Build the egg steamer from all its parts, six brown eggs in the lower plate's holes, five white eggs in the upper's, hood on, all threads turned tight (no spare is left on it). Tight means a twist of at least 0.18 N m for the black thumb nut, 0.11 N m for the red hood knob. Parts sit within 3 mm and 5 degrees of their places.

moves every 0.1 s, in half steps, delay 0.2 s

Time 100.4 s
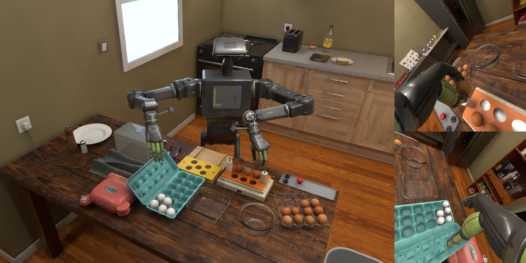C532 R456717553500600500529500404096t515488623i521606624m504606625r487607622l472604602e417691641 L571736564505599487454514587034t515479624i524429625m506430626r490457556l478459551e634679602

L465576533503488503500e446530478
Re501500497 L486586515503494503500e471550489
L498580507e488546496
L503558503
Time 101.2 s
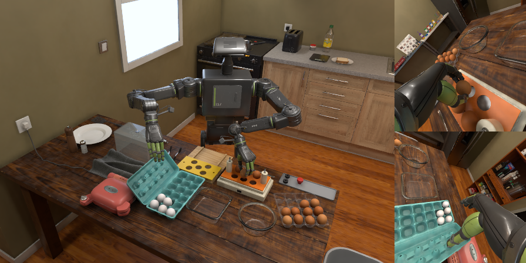C532 R456717553500600500529500404096t515488623i521606624m504606625r487607622l472604602e417690642 L564760570503599489447511584034t515479624i524429625m506430626r490457556l478459551e622691597

hold
hold
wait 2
L503504501499502504500
L504514501500502506500
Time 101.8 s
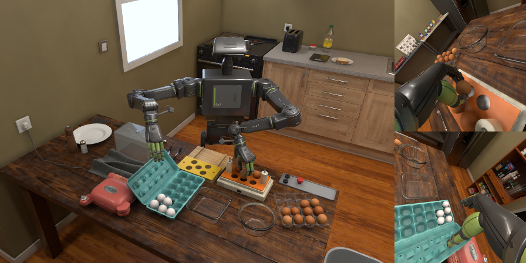C532 R456717553500600500529500404096t515488623i521606624m504606625r487607622l472604602e417690642 L564760570503599489447511584034t515479624i524429625m506430626r490457556l478459551e622691598

L504522501500502506500
L504524501499502504500
L503518501
L501512502
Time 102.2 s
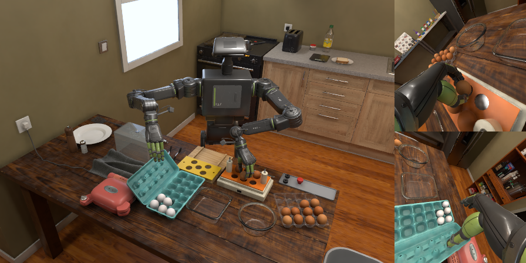C532 R456717553500600500529500404096t515488623i521606624m504606625r487607622l472604602e417690642 L565765570499599489448509585034t515479624i524429625m506430626r490457556l478459551e624694598

L501506502
hold
hold
Lt500487497i500506499m500507498
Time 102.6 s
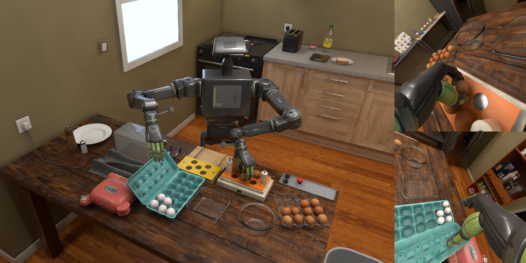C532 R456717553500600500529500404096t515488623i521606624m504606625r487607622l472604602e417690642 L565767570499599489448509585034t515479624i524429625m506430626r490457556l478459551e624695599

Lt500490498i500505499m500505498
Lt500492499i500503500m500504499
Lt500493499
Lt500494499i500502499m500503499r500500501l500500501
Lt500495499i499502499r500501502l501500502
Lm500503499r500501503l501501503
Lt500496500r500501503
